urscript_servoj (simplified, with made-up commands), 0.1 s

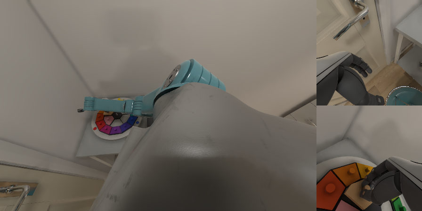R joints 33 20 -22 65 -9 -83 83, 530 -392 60, 0 0 -100, 34 -94 0, 5, tips 15 35 124, 23 55 125, 6 55 126. L joints 13 18 -31 131 20 -113 63, 312 109 172, -37 -30 -88, -87 -22 44, 60, tips 15 -9 124, 21 -84 125, 4 -84 125. Torso joints 422. Base. Head -73 52. Camera 57 -72 672, 18 -59 -78, -96 -29 0
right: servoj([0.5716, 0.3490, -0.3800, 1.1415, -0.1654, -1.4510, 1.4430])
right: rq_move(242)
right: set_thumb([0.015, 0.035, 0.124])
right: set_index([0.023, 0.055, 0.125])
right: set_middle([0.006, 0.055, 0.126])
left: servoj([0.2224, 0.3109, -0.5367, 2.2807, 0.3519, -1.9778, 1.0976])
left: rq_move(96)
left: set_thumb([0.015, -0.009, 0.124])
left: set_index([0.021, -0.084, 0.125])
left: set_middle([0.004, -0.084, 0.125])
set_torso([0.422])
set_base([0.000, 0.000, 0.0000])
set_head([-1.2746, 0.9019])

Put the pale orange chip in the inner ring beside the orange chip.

right: servoj([0.5492, 0.3701, -0.3864, 1.1721, -0.1437, -1.4137, 1.3944])
right: rq_move(255)
right: set_thumb([0.015, 0.045, 0.121])
right: set_index([0.023, 0.051, 0.124])
right: set_middle([0.006, 0.049, 0.123])
left: servoj([0.2223, 0.3105, -0.5375, 2.2815, 0.3510, -1.9784, 1.0981])
set_base([0.000, 0.000, 0.0003])
